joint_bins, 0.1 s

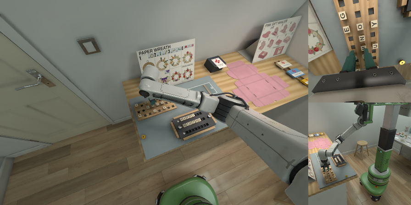R joints 40 48 -91 98 48 -96 -34, 820 73 95, -1 -1 -100, -100 0 1, 28. Torso joints 587. Base. Head -20 61. Camera 504 172 670, 46 -17 -87, -34 -94 0

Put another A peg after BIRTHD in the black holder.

120 128 130 116 128 134 126 76 128 128 128 128 128 128
